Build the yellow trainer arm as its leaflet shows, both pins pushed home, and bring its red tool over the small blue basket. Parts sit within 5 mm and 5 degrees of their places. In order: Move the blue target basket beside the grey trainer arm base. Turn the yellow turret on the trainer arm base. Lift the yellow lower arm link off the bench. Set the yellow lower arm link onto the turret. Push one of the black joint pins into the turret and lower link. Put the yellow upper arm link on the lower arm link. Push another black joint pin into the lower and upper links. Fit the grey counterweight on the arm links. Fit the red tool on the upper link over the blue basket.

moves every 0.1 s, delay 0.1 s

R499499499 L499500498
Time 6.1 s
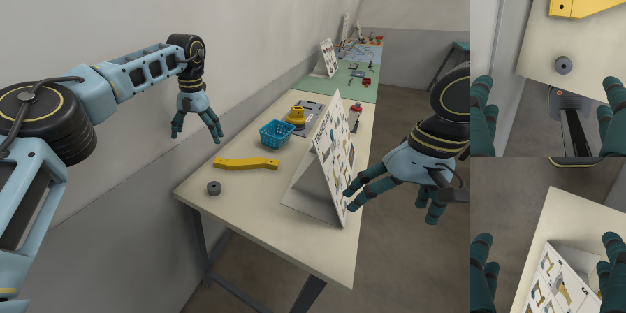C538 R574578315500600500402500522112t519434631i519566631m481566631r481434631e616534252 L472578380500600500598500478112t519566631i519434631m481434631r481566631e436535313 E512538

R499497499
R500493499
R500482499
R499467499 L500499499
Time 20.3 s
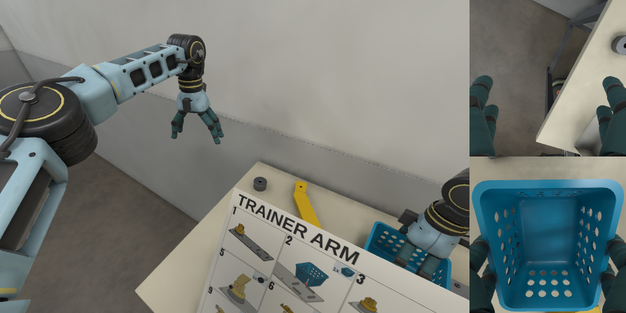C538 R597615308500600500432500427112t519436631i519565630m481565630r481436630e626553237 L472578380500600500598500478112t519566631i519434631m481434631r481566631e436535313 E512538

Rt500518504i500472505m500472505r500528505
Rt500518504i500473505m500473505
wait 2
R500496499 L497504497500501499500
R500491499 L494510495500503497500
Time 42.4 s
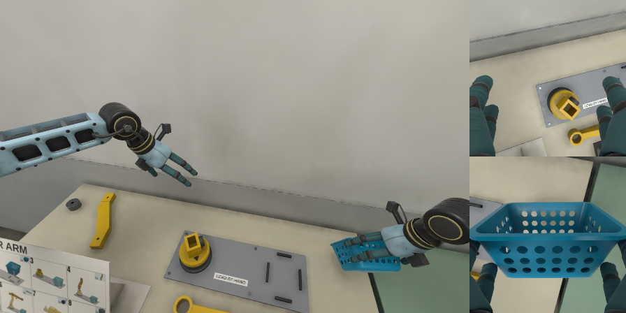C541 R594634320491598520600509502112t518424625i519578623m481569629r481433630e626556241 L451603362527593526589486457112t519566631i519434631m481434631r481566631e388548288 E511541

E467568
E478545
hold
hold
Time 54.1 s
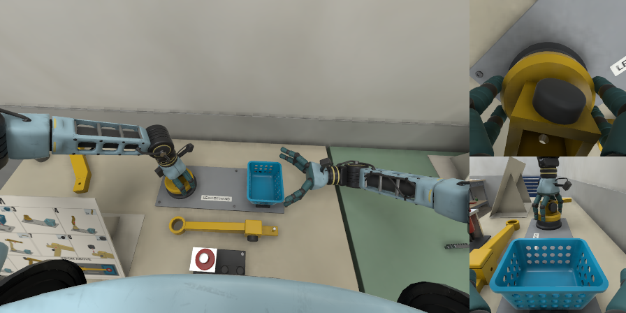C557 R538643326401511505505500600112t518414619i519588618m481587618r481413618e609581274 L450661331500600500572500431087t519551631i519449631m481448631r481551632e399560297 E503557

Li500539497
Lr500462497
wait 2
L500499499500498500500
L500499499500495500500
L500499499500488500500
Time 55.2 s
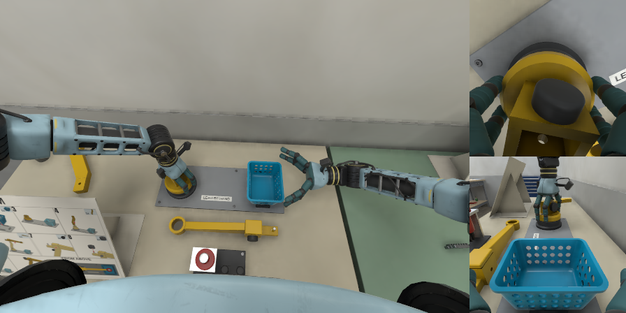C557 R538643326401511505505500600112t518414619i519588618m481587618r481413618e609581274 L451661331500600500588500452086t519551631i519448631m481448631r481550632e399561297 E503557

L499499499500468499500
L499499500500468500500
L499499500500469500500e501500501
L499499500501469500500
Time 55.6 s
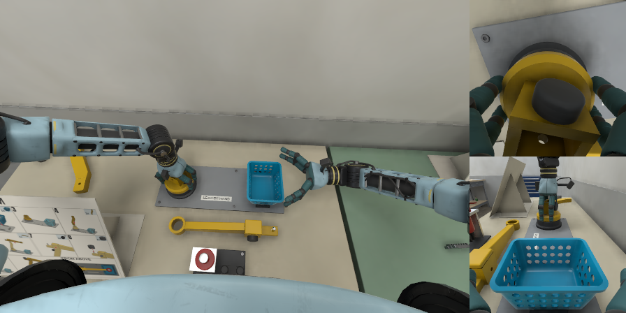C557 R538643326401511505505500600112t518414619i519588618m481587618r481413618e609581274 L450661331500600500599500487086t519551631i519448631m481448631r481550632e399561296 E503557

L499499500501471500500
L499499500500475500500
L499499500500481500500
L499499499500487500500
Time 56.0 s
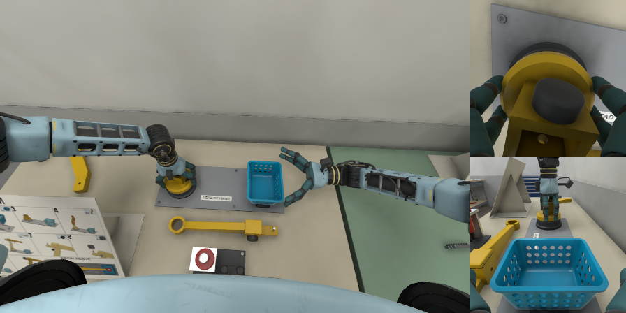C557 R538643326401511505505500600112t518414619i519588618m481587618r481413618e609580274 L451660331500600500599500516086t519551631i519448631m481448631r481550632e398561296 E503557

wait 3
Lt500479500i500530499m500531499r500472499
Lt500493501i500510501m500511501r500490501
Lt500501500i500499500m500499500r500501500
Lt500503500i500497500m500497500r500503500
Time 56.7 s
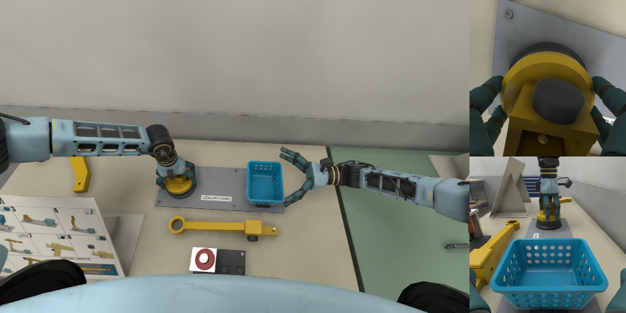C557 R538643326401511505505500600112t518414619i519588618m481587618r481413618e609580274 L451660331500600500598500521089t519552631i519447631m481447631r481552632e398562296 E503557

Lt500504500i500495500m500495500r500504500
Lt500510500i500490500m500490500r500510500
Li500493500m500493500r500511499
Lt500504500i500496500m500496500r500505499
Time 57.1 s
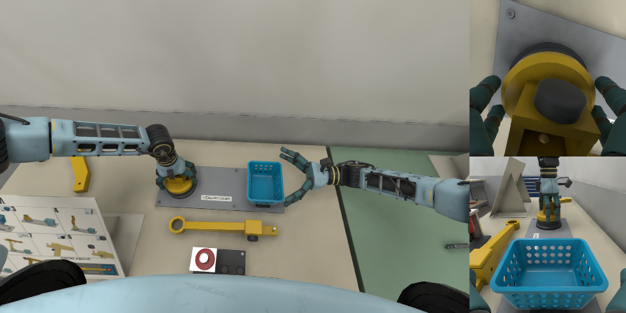C557 R538643326401511505505500600112t518414619i519588618m481587618r481413618e609580274 L450660331500600500598500522103t519560631i519440631m481440631r481559632e398562296 E503557

hold
Lm500501500r500498500
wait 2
L500496499
L500491499
L500479499
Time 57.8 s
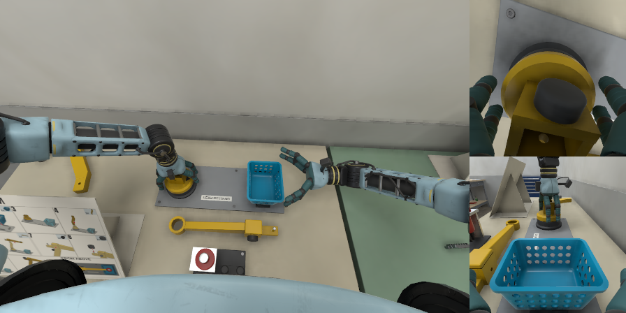C557 R538643326401511505505500600112t518414619i519588618m481587618r481413618e609580274 L451660331500600500598500522107t519561631i519438631m481439631r481561631e398561296 E503557

L500467499
L499457499
L499453499
L499458499500500500500
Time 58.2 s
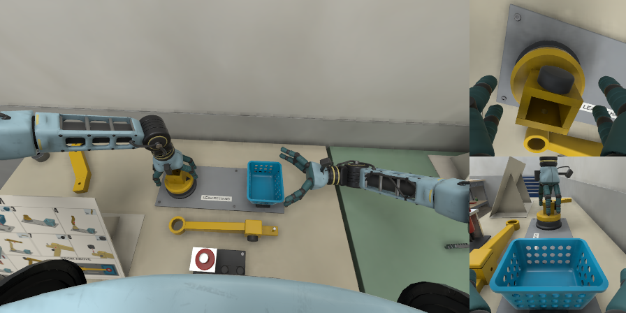C557 R538643326401511505505500600112t518414619i519588618m481587618r481413618e609580274 L450648331500600500598500522107t519561631i519438631m481439631r481561631e394555293 E503557

L500467499
L500480499e498491499
Le501492500
L500496499
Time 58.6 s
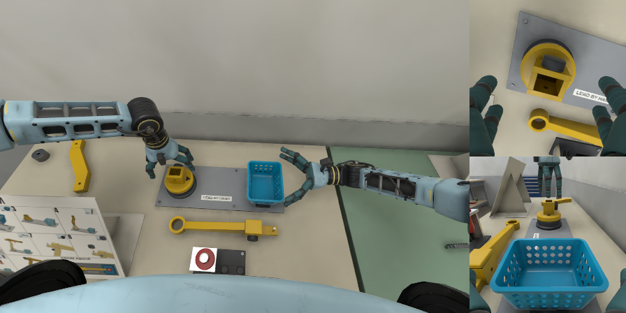C557 R538643326401511505505500600112t518414619i519588618m481587618r481413618e609581274 L450637331500600501597500522107t519561631i519438631m481439631r481561631e392552291 E503557

L500499499
hold
hold
R500497499 L500497499
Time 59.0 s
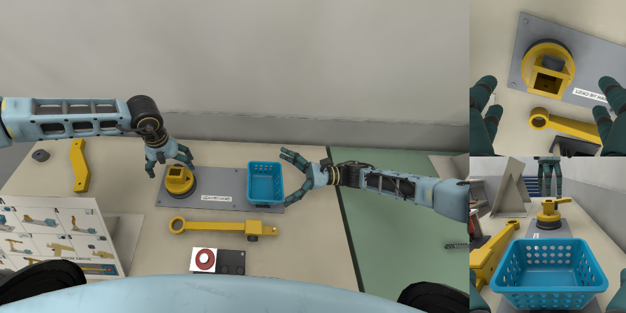C557 R538644326401511505505500600112t518414619i519588618m481587618r481413618e609581274 L450637331500600500598500522107t519561631i519438631m481439631r481561631e392551291 E503557

R500491499e499491502 L500491499e501493501
R500482499e499482502 L500482499e501484501
R500474499e500475501 L500474499e500477500
R499470499e502473500 L500470498e500475500
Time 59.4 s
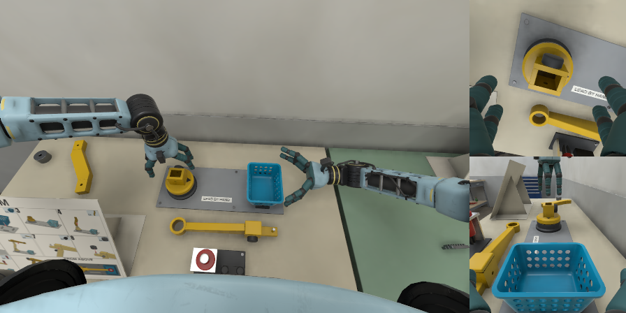C557 R538643326401511505505500600112t518414619i519588618m481587618r481413618e609580274 L451636331500600500598500522107t519561631i519438631m481439631r481561631e392551291 E503557

R499472499e501475500 L500473498e500476500
R499475499e499477501 L499476499e501477501
R500476499e499477501 L499477499e501477501
R500478499e498479501 L500478499e501478501
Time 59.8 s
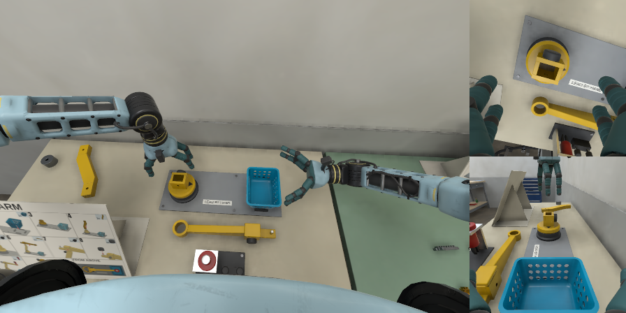C557 R538641326401511505505500600112t518414619i519588618m481587618r481413618e610579274 L450635331500600500598500522107t519561631i519438631m481439631r481561631e392551291 E503557

R500482499e496481502 L500482499e502479502
Re495489502
hold
hold
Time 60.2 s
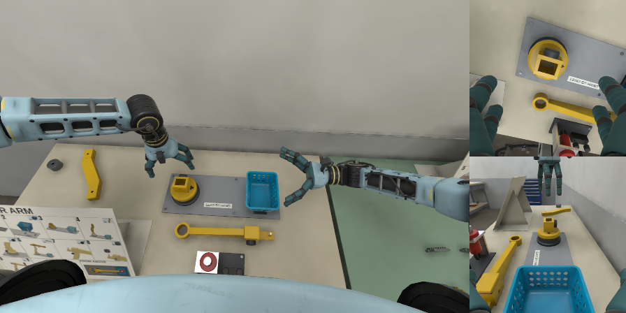C557 R538643326401511505505500600112t518414619i519588618m481587618r481413618e609580275 L450637331500600500598500522107t519561631i519438631m481439631r481561631e392552291 E503557

hold
hold
hold
B500501499
B498508494
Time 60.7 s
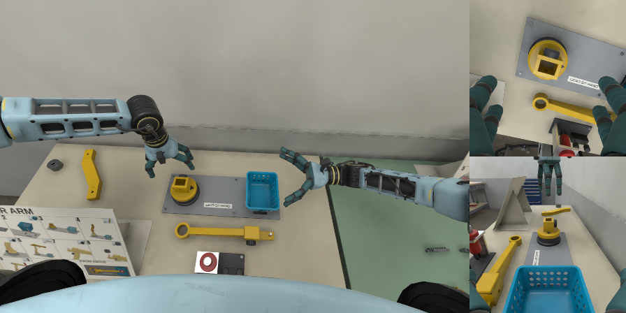C557 R538643326401511505505500600112t518414619i519588618m481587618r481413618e609580274 L450637331500600500598500522107t519561631i519438631m481439631r481561631e392551291 E503557

B496519485
B493532476
B491543468
B490551463
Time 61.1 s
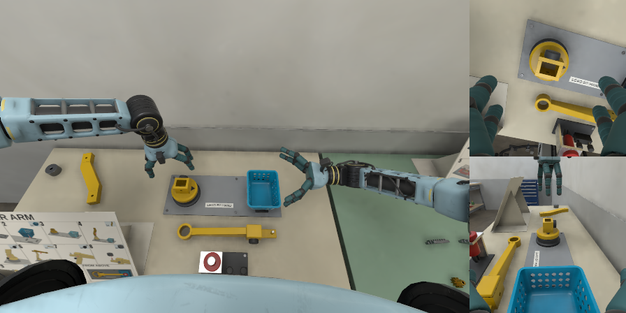C557 R536644326401510505505500600112t518414619i519588618m481587618r481413618e606580274 L449637331500600500598500522107t519561631i519438631m481439631r481561631e389551290 E503557

B490555459
B489556458
B489554459
B491549463
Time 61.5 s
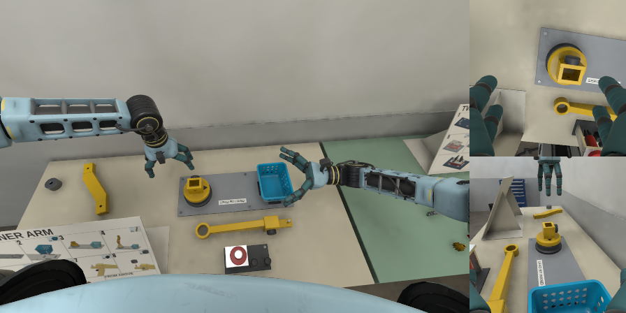C557 R538643326401511505505500600112t518414619i519588618m481587618r481413618e608580273 L451637332500600500598500522107t519561631i519438631m481439631r481561631e392551293 E503557

B492541469
B494530477
B496517487
B498508494
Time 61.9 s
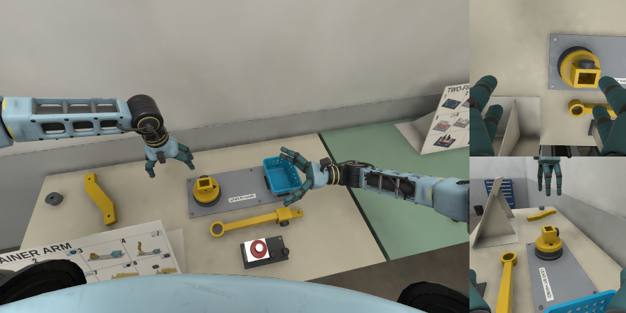C557 R539643326401511505505500600112t518414619i519588618m481587618r481413618e610580275 L451637332501600500598499522107t519561631i519438631m481439631r481561631e394551292 E503557

B495510492
B489520483
B483533473
B479543465
